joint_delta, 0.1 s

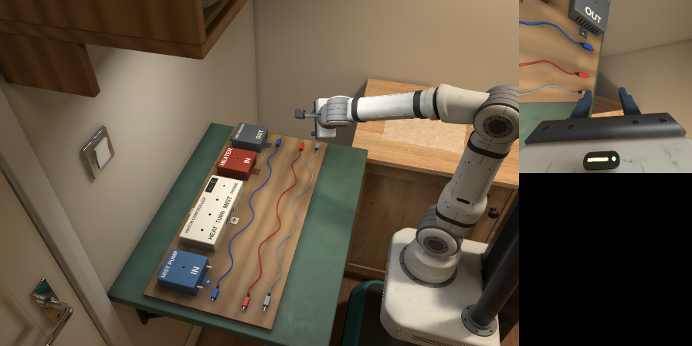R joints 14 -9 123 -48 40 -6, 466 -212 131, 39 -59 -71, 24 -68 69, 50. Torso joints 279. Camera 285 866 990, 23 -68 -70, -96 -29 -3

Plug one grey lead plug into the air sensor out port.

R497515489488529420500
